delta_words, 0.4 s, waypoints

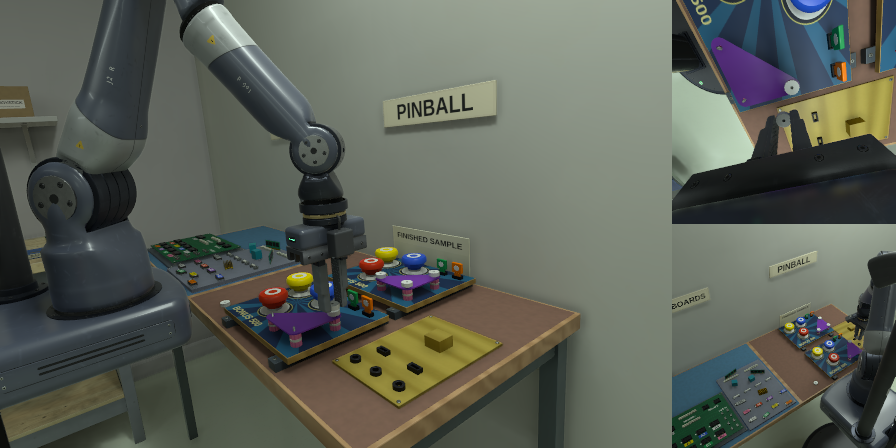R -26 235 569, 0 100 0, 81 0 58, 19. Base. Camera 312, -2 21 98, 100 9 0

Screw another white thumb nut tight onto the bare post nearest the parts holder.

R left 47 down 6 near 3 ccw 17 close 19
